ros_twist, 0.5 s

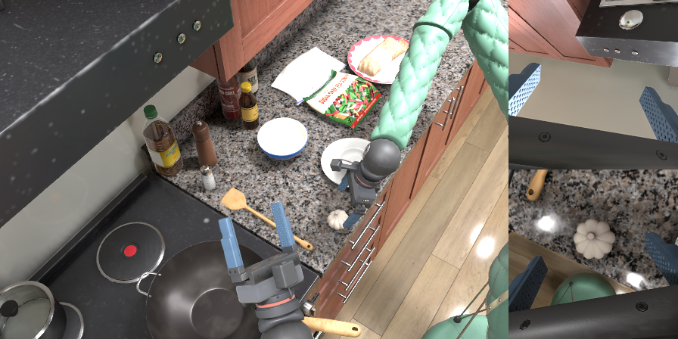R 584 -79 87, 34 11 -93, 31 -95 0, 109. L 685 288 548, 43 -69 58, 43 72 54, 110. Camera 504 674 1212, 25 -57 -79, -95 -30 -8

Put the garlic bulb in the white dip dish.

right_twist: {linear: {x: 0.001, y: 0.010, z: -0.003}, angular: {x: -0.01, y: 0.00, z: 0.00}}
right_gripper: {position: 0.109}
left_twist: {linear: {x: -0.003, y: -0.001, z: 0.002}, angular: {x: 0.00, y: 0.00, z: 0.00}}
left_gripper: {position: 0.110}
